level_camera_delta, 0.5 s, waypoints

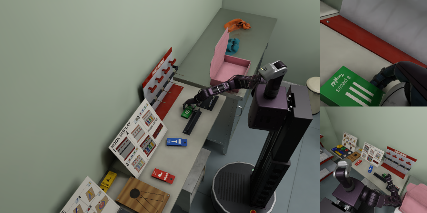R 112 1511 1283, -12 97 -19, -85 0 53, 51, tips 13 7 105, 20 71 106, 6 71 105, -8 34 48, -18 34 44. Base. Camera 1527, -5 75 66, 100 6 0

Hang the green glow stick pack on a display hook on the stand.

R500448501511492503485t501517499i499492500m500493499r500501499l500501499 B500500500
